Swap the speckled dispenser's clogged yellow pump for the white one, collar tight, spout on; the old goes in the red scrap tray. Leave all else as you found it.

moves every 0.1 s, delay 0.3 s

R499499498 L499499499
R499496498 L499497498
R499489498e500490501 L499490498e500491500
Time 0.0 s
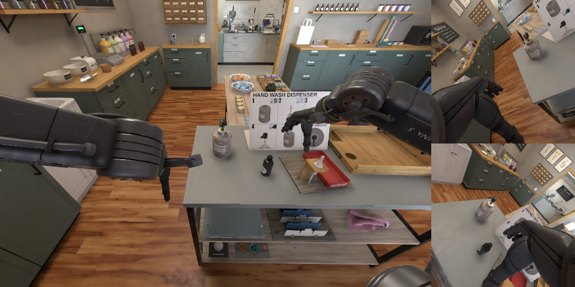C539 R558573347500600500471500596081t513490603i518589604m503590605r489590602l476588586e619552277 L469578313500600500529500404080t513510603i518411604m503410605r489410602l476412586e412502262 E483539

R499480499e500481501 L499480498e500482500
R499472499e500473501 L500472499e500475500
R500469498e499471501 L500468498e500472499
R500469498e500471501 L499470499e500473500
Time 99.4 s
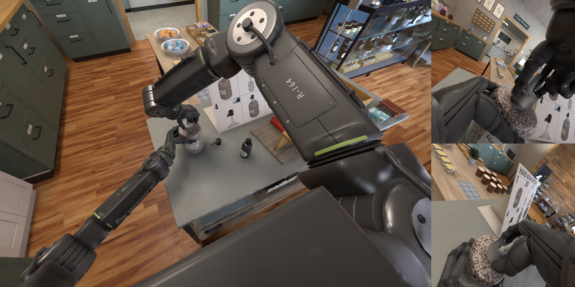C554 R473618359499600501571500570035t512516604i520563605m505563605r491536547l482535543e518532328 L470630358577526558560500420080t513514601i518412604m503413606r490415603l477417588e417610249 E475554

R500499499499499500500t501509499i499495499m500496499
R500499499499498500500t499500500i500500499m500501500 Lt500490502i498509502
Rt500499500i501501500
R500499498500497499500t500499500i501502500m500502500
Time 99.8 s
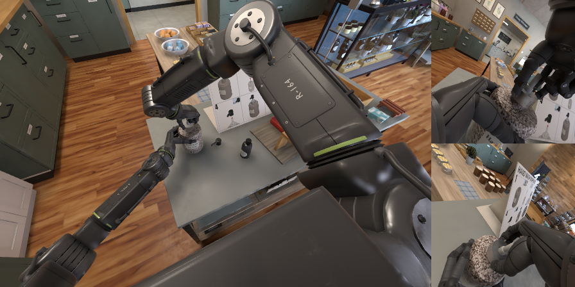C554 R473618359500600501572500570035t512515604i520563605m504563605r491536547l482535543e518532328 L470630358577526558560500420080t513514601i518412605m503413606r490415603l477417588e417610249 E475554

R500499498500487499500t500498499i500502500m500502499 Li499510503r500499499
R500499499500474499500t500495500i500505500m500505500r500500501l500500501
R501499499500457500500t500495500i499506500m501506500r500498503l500500502e528491507
R501499499500444500500t500497500i500504500m501504500r500499503l500499503
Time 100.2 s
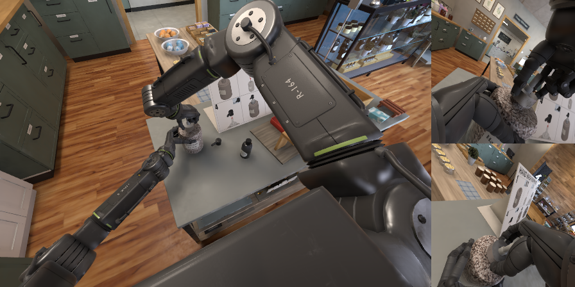C554 R473618359500600500569500572040t512513605i521566605m504565606r491536547l482535543e518532328 L470630358577526558560500420080t514514601i517411604m503413606r490415603l477417588e417610248 E475554

R501500498499435500500i499500500m501500500r500498505l501498505e558504514 Lr500501500
R500500497499430500500i500498500r500500503l500499503e573522516
R501499497500429500500r500500503e579532513
R502498499501429501500r500500502l500500501e572533507
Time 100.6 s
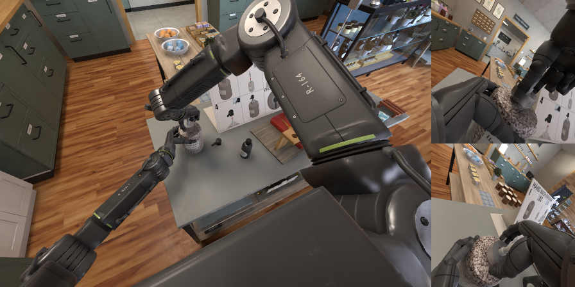C554 R473618359500600500529500596050t512509604i520571605m505571605r491535550l482534545e529529331 L470630358577526558560500420080t514514601i517412605m503413606r489414602l477417588e417610248 E475554

R502498500501429501500l501499502e559525501
R502499499500429501500e540512498
R501499500500436502500r500500501
R500498501501444503500t500501500l500500501
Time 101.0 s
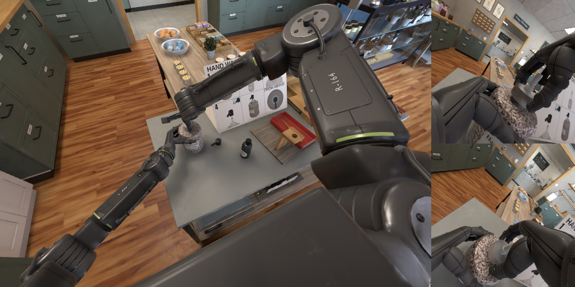C554 R472618358502600499453502588048t512509604i520569605m505569605r491534554l482533548e552538334 L470630358577526558560500420080t514514601i517412605m503413606r489415602l477417588e416610248 E475554

R499496503501451503500
R499497503501451503500
R499497501500445502500
R500498499499438502500e484544504
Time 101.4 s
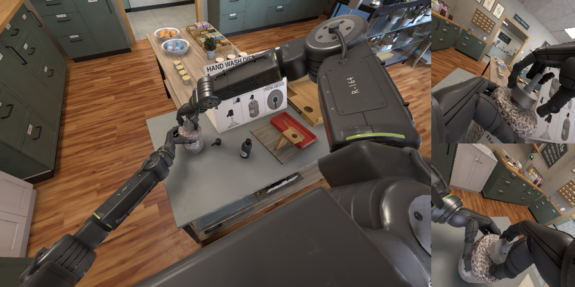C554 R473619358503600500407503536048t512509604i520569605m505569605r492534555l482533550e558539333 L470630358577526558560500420080t514514601i517412605m503413606r489415602l477417588e417610248 E475554

R500498498498432502500
R499498497498434503500
R498499497498442502500
R499499497499456502500t500505500i500495500m500495500
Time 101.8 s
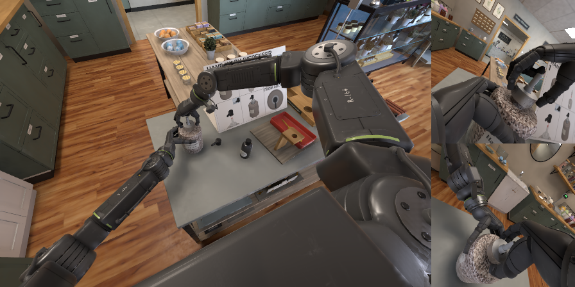C554 R473618359503600501406503467047t512510604i520569605m505569605r492534555l482533550e555552334 L470630358577526558560500420080t514514601i517412605m503413606r489415602l477417588e416610248 E475554

R500499498500472500500
R500499498500485500500t500505500i500495500m500495500
Rt500504500i500495500m500495500 Lt498489502r500501500
Rt501500500i500499500m500499500
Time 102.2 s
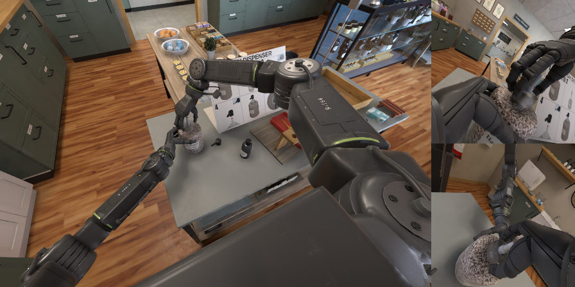C554 R473618359500600500434500425043t512512604i520567605m505567605r492534555l482533550e543558334 L470630358577526558560500420080t514514601i517412605m503413606r489415602l477417588e417610248 E475554

Rt501514498i499494499m500493498r500500499l500500499
R501500499501507499500t502528492i498488497m500487495r500500497l501500498e502496502 Lt498490502r500502500
R501500499500519499500t503537487i498482496m500482494
R501499499500536500500i498483496l501501498
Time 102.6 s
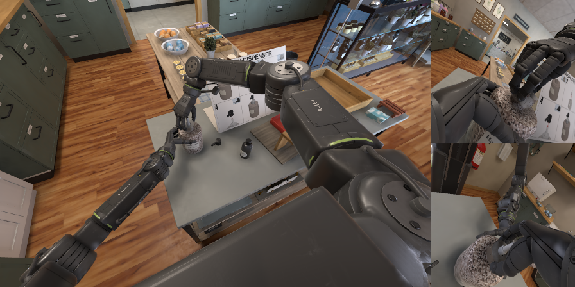C554 R473618359499600500440500420039t513513604i520564605m505564606r492534555l482533550e541558334 L470630358577526558560500420080t513514601i517412605m503413606r489415602l477417588e417610248 E475554

R501499499500553500500t503536486i498481495m499481493r500500498l501500498e546488499
R500499499501563501500r500500498
R500500499501567501500r500500498l500500498e536466496 Li500509502r500503501
R500499499500564502500t503533488i497482495m500482494r500500498l500500498
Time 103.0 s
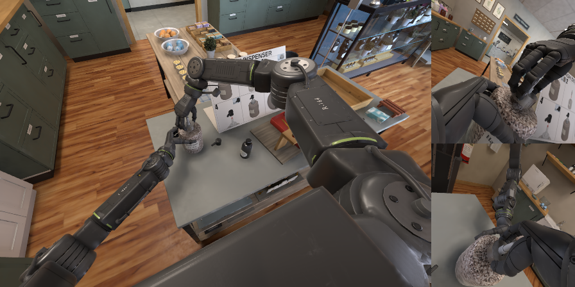C554 R473618359501600500423501436035t512516604i521563605m505563605r492534552l483533548e550556334 L470630358577526558560500420080t513514601i517412605m503413606r489415602l477417588e417610248 E475554

R500499498500557503500t503532489i497482496m501484495r500500498
R500499498500549503500t502530490i497483496m501485495r500500498l500500498e494458497
R500500497500545502500t501529491i497484497m501486496r500501498e498482498
R500500497499551501500t501527492i497485497m500486496l500501499e502512501
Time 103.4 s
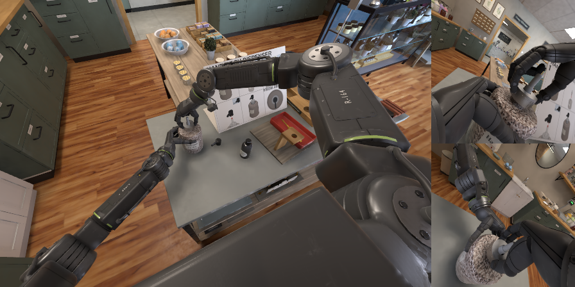C554 R473619360503600501400503503034t513516604i521563605m504563605r492534550l482533545e558544334 L470631359577526558560500420080t513514601i518411604m503413606r489416603l477417588e417610249 E475554

R500500498500560501500t502526493i497486497m500486496l500501499
R500499500502569502500t504524493i498486497m500486496r500501499
R500499500503572502500t505524494l500501499e466516505
R500499500502574501500t505525493e452504504
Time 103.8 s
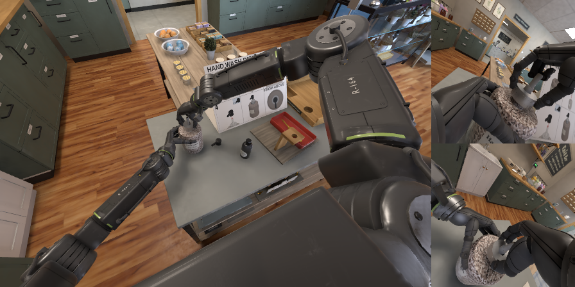C554 R473619358502600499416503554035t510516604i521563605m504564605r492535548l482533544e558542333 L470631358577526558560500420080t513514601i518412605m504414606r489416603l477417588e417610248 E475554

R500500499502573500500t504527492i497485497m501485496e436487500
R500500498501573500500e425475494
R500500498501572499500e419469486
R500499498501566499500e427474482
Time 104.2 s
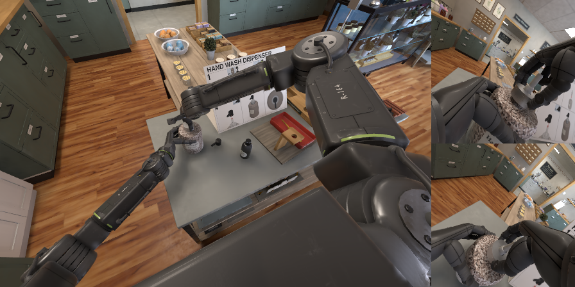C554 R473618359500600499479501598035t512516604i521563605m504563605r492536547l482535543e546544335 L470630358577526558560500420080t513514601i518412605m504414606r489416603l477417588e417610249 E475554

R500499498501556498500e437479479
R500498499501538499500
hold
hold
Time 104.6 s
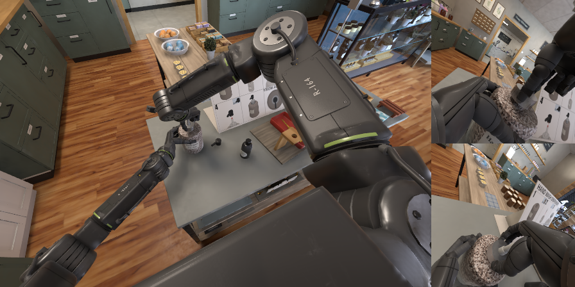C554 R473618359499600500552501585035t512516604i521563605m505563605r492536547l482535543e524534330 L470630359577526558560500420080t513514601i518412605m504414606r489416603l477417588e417610249 E475554

hold
Rt505526492m500486495
R500499498
Rt503515497i499492499m500492498
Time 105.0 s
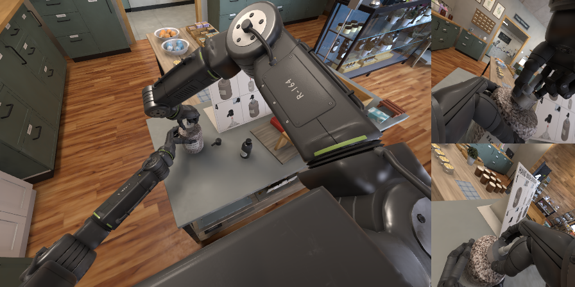C554 R473618359500600501571500570035t511515604i520563605m505563606r492536547l482535543e518533328 L470630358577526558560500420080t513514601i518412605m504414606r489416603l477417588e417610249 E475554

R500499498499498500500t500502500i500499500m500499500 Lt499489502i498508502m499501499r501502500
Rt500499500i500501500m500501500
Rt500499500i500502500m500502500
R500499498500493499500t500498500i500502500m500502500
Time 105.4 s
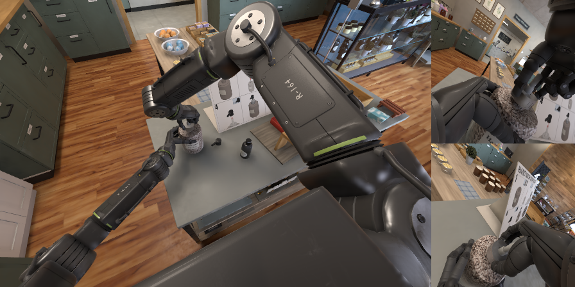C554 R473618359500600501571500570036t511515604i521563606m505564606r492536547l482535543e518533328 L470630358577526558560500420080t513514601i518412605m503414606r490416603l477417588e417610248 E475554

R501499498500481499500t500498500i500502500m500502500e507491500
R501500499500465500500t501494500i499506500m500505500r500499502l500499502
R501500499500449500500t501496500i499504500m500505499r500498505l500499504e535491508
R501500498500438500500i499502499m500502499r500500504e551500513
